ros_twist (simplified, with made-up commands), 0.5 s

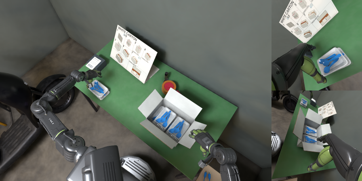R 418 -274 268, 0 1 -100, 50 87 1, 96, tips 15 -15 122, 21 105 124, 4 109 124, -13 109 120, -28 107 100. L 476 550 132, -5 14 -99, -99 14 7, 96, tips 15 20 119, 21 -112 122, 4 -114 121, -13 -115 117, -28 -112 97. Base. Camera 107 -160 1311, 35 30 -89, 55 -84 -7

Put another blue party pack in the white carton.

right_twist: {linear: {x: -0.001, y: 0.000, z: 0.000}, angular: {x: 0.00, y: 0.00, z: 0.00}}
right_gripper: {position: 0.096}
right_thumb: {thumb_x: 0.000, thumb_y: 0.000, thumb_z: 0.000}
right_index: {index_x: 0.000, index_y: 0.000, index_z: 0.000}
right_middle: {middle_x: 0.000, middle_y: 0.000, middle_z: 0.000}
right_ring: {ring_x: 0.000, ring_y: 0.000, ring_z: 0.000}
right_little: {little_x: 0.000, little_y: 0.000, little_z: 0.000}
left_twist: {linear: {x: -0.007, y: -0.008, z: -0.139}, angular: {x: 0.00, y: 0.00, z: 0.04}}
left_gripper: {position: 0.096}
left_thumb: {thumb_x: 0.000, thumb_y: 0.000, thumb_z: 0.000}
left_index: {index_x: 0.000, index_y: 0.000, index_z: 0.000}
left_middle: {middle_x: 0.000, middle_y: 0.000, middle_z: 0.000}
left_ring: {ring_x: 0.000, ring_y: 0.000, ring_z: 0.000}
left_little: {little_x: 0.000, little_y: 0.000, little_z: 0.000}
cmd_vel: {linear: {x: 0.000, y: 0.000}, angular: {z: 0.000}}
